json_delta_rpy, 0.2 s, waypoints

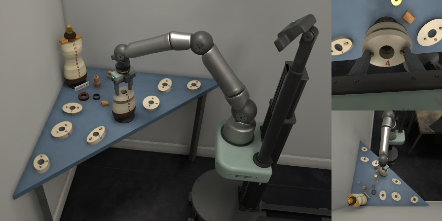R 617 -104 180, 0 0 -100, -71 -70 0, 66. Base. Camera 352 1249 1364, 3 -72 -69, -99 -9 6

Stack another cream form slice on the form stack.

{"arm": {"position": {"x": 0.5, "y": 0.9, "z": -7.5}, "grip": 0.55}, "base": {"forward": -0.2, "left": 0.0, "turn_left": 0.0}}
